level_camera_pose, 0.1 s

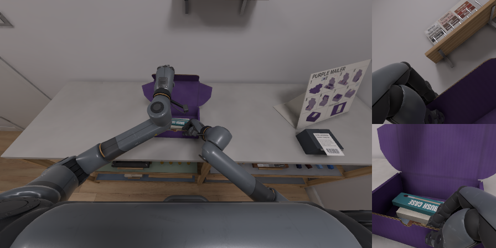R -8 540 328, -62 78 2, 3 0 100, 0, tips 16 41 123, 24 54 125, 6 55 124, -13 55 122. L -66 328 494, 2 49 87, -2 87 -49, 0, tips 16 -36 123, 24 -51 124, 6 -51 123, -13 -53 121. Base. Head 0 55. Camera 1406, 0 82 57, 100 0 0
R498635332438578502503500600000t500500500i500500500m500500500r500500500 L483582373502549587498587451000t500500500i500500500m500500500r500500500 B500500500 E500500

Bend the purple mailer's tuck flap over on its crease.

Rt505532483i498478489m500491495r501493497 L483586374502536593498593464000t505467483i498520490m500509495r500506497
